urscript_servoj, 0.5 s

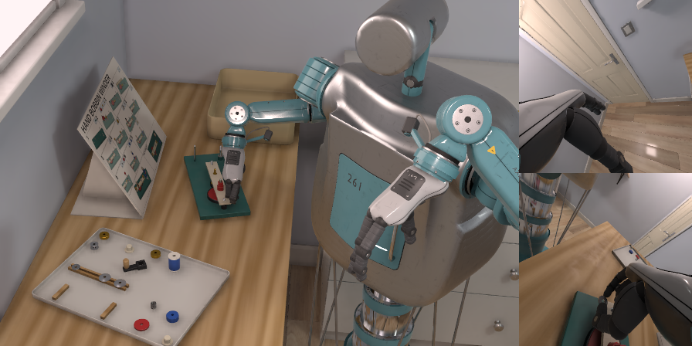R joints -49 17 55 112 87 -79 -85, 106 -459 46, 0 0 -100, 75 66 0, 6, tips 18 31 107, 18 61 109, 6 45 65. L joints 107 56 -52 116 84 -111 54, 426 267 504, 0 0 -100, -100 0 0, 96, tips 15 12 123, 21 -106 124, 4 -106 125. Torso joints 344. Base. Camera 1133 766 1188, -56 -62 -55, -76 65 5
servoj([-0.8620, 0.3047, 0.9559, 1.9555, 1.5257, -1.3747, -1.4794]) # right
rq_move(238) # right
set_thumb([0.018, 0.031, 0.107]) # right
set_index([0.018, 0.061, 0.109]) # right
set_middle([0.006, 0.045, 0.065]) # right
servoj([1.8602, 0.9697, -0.9005, 2.0184, 1.4587, -1.9326, 0.9434]) # left
rq_move(0) # left
set_thumb([0.015, 0.012, 0.123]) # left
set_index([0.021, -0.106, 0.124]) # left
set_middle([0.004, -0.106, 0.125]) # left
set_torso([0.344])
set_base([0.000, 0.000, 0.0000])

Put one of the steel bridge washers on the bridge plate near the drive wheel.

servoj([-0.8435, 0.3098, 0.9316, 1.9263, 1.5107, -1.3578, -1.4911]) # right
rq_move(255) # right
set_thumb([0.018, 0.034, 0.105]) # right
set_index([0.019, 0.055, 0.106]) # right
set_middle([0.006, 0.045, 0.064]) # right
